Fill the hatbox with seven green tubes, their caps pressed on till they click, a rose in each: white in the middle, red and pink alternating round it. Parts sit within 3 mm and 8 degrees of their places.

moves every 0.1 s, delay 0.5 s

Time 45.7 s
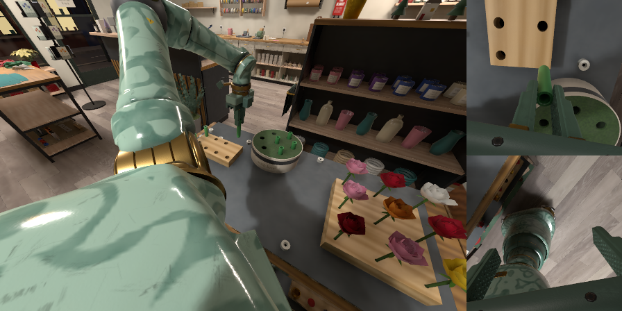C542 R582555204500600500534500406110e584520134 L508584390499600500566500575017e456500349 E570543

L508508496
hold
hold
hold
L500505500
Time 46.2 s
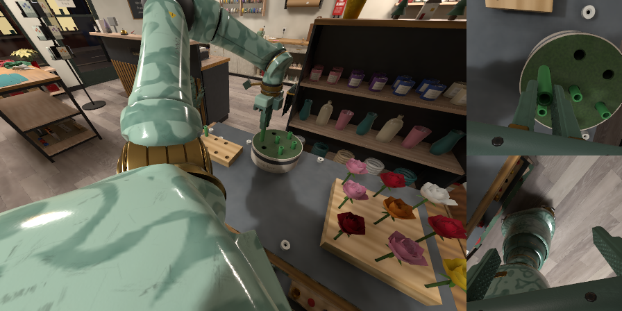C542 R582555204500600500534500406110e584520134 L530581377499600500566501575017e469498351 E570543

L500511500
L500513500
L500514499
L500518499
L499522500
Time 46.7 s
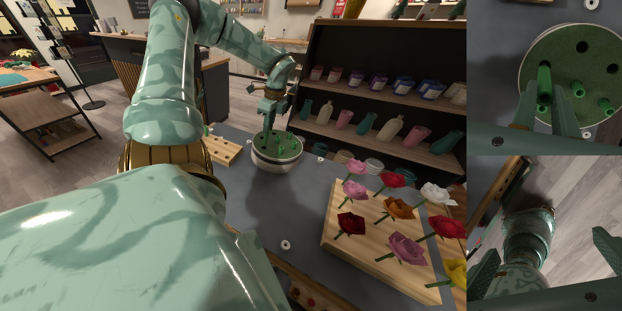C542 R582555204500600500534500406110e584520134 L532583376500600500566500575017e471499352 E570543

L499524500
L500524500
L500519500
L499512500
L499505500
